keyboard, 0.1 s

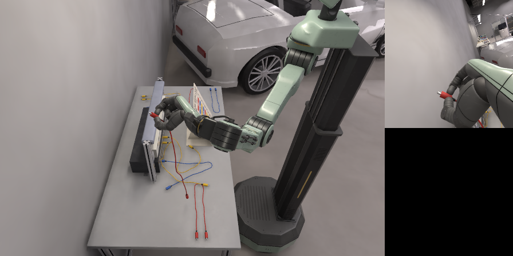R -126 519 608, -90 43 12, 4 -19 98, 0, tips 22 41 129, 25 66 131, 8 54 76, -14 51 67. Base. Camera 1977, -1 68 73, 100 1 0

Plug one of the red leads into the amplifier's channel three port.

> a5 f7 s4
